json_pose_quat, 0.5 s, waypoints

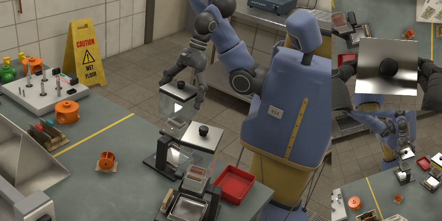R 587 -308 307, 35 -6 -94, -13 -99 1, 125, tips 0 -75 177, 15 73 178, -15 73 178. Base. Camera 1635 218 975, -74 -41 -53, -53 85 8
{"arm": {"position": [0.587, -0.308, 0.307], "rotation": [0.018, 0.982, -0.065, 0.179], "gripper": 0.125, "thumb": [0.000, -0.075, 0.177], "index": [0.015, 0.073, 0.178], "middle": [-0.015, 0.073, 0.178]}, "base": [0.000, 0.000, 0.000]}

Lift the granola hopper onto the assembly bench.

{"arm": {"position": [0.588, -0.309, 0.304], "rotation": [0.018, 0.982, -0.064, 0.179], "gripper": 0.122, "thumb": [0.000, -0.071, 0.177], "index": [0.015, 0.070, 0.178], "middle": [-0.015, 0.070, 0.178]}}
